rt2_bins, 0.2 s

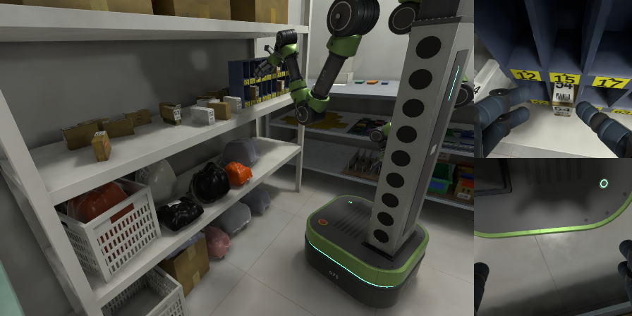R 32 -219 445, 0 0 -100, 100 0 0, 126, tips 0 -75 146, 12 74 147, -12 74 147. L 572 181 982, 66 33 -68, 32 -94 -14, 45, tips 0 32 145, 12 -31 146, -12 -31 146. Base. Camera -399 1067 1114, 74 -53 -41, -61 -79 -6

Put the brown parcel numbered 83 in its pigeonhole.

0 128 128 128 128 128 128 0 128 128 128 128 128 128 128 128 128 124 170 123 129 129 128 163 128 128 128 128 128 128 128 128 128 128 128 128
